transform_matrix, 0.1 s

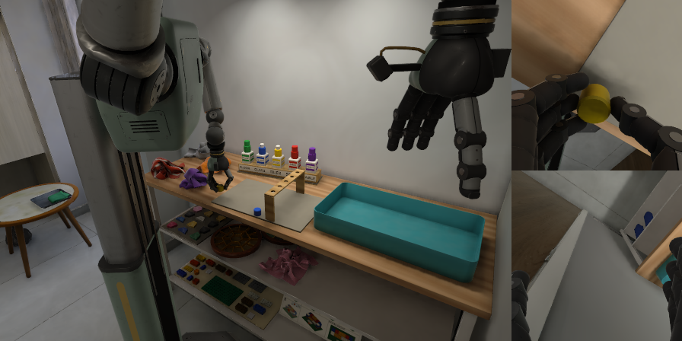R 516 -383 511, 0 0 -100, 0 100 0, 126, tips 0 -75 145, 23 74 147, 0 74 147, -23 74 147. L 106 438 68, 0 0 -100, 100 -8 0, 25, tips 0 20 144, 23 -16 146, 0 -23 147, -23 -16 146. Base. Camera 289 -753 670, -2 91 -41, 100 0 -5
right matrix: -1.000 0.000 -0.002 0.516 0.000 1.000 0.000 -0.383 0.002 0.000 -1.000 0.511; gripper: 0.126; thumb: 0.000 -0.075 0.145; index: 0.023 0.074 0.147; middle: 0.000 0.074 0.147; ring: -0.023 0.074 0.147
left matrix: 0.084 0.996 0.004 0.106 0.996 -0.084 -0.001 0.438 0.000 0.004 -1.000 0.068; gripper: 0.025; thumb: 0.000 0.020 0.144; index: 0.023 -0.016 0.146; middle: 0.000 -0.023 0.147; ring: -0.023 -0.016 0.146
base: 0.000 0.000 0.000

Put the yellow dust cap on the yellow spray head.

right matrix: -1.000 0.000 -0.001 0.515 0.000 1.000 0.001 -0.383 0.001 0.001 -1.000 0.511
left matrix: 0.079 0.997 0.004 0.117 0.997 -0.079 -0.001 0.446 -0.001 0.004 -1.000 0.116; gripper: 0.010; thumb: 0.000 0.015 0.143; middle: 0.000 -0.014 0.145
